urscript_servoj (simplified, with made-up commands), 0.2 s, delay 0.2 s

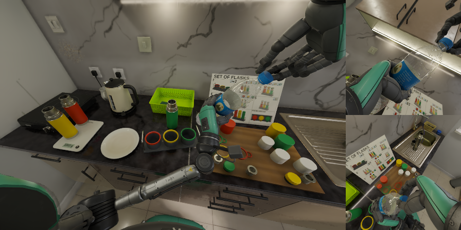R joints 139 49 -100 113 104 -106 145, 406 -162 443, 23 38 -89, 21 -92 -34, 16, tips 18 31 124, 23 60 125, 7 65 125, -10 41 61, -21 40 56. L joints 18 7 -59 109 -82 -52 140, 460 -116 302, 76 -65 2, -52 -63 -57, 38, tips 18 -21 123, 21 -77 125, 5 -70 128, -12 -73 121, -28 -78 109. Torso joints 348. Base. Head 10 40. Camera 99 14 552, 73 13 -67, 17 -99 -1
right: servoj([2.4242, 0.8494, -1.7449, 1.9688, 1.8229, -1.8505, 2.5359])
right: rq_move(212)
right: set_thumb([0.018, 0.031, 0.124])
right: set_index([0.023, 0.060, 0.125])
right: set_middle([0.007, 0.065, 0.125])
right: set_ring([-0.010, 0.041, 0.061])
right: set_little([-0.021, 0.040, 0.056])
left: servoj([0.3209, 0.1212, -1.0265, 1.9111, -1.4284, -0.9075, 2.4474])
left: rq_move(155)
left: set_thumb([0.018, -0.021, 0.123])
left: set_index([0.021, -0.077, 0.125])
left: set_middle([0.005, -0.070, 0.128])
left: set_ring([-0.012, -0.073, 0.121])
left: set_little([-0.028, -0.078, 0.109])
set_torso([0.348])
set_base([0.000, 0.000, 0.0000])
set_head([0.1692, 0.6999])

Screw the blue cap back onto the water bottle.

right: servoj([2.4246, 0.8545, -1.7427, 1.9743, 1.8217, -1.8472, 2.5294])
right: rq_move(213)
right: set_thumb([0.017, 0.031, 0.123])
right: set_little([-0.021, 0.040, 0.054])
left: servoj([0.3167, 0.1112, -1.0213, 1.9143, -1.4075, -0.9115, 2.4246])
left: rq_move(195)
left: set_thumb([0.021, -0.064, 0.107])
left: set_index([0.020, -0.061, 0.122])
left: set_middle([0.005, -0.049, 0.119])
left: set_ring([-0.013, -0.066, 0.120])
left: set_little([-0.028, -0.075, 0.109])
set_base([0.000, 0.000, 0.0001])
